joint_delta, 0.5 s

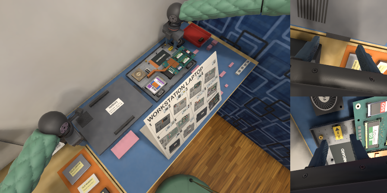R joints 86 64 -110 85 89 -66 111, 787 -591 59, 0 -1 -100, -100 -1 0, 48. L joints 60 38 -76 104 66 -90 -27, 730 114 67, 0 0 -100, -100 0 0, 80. Torso joints 800. Base. Camera 401 -6 793, 31 -29 -90, -71 -70 -2

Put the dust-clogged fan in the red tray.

R521462497571480480610524 L500500500499499501500500 B500500500
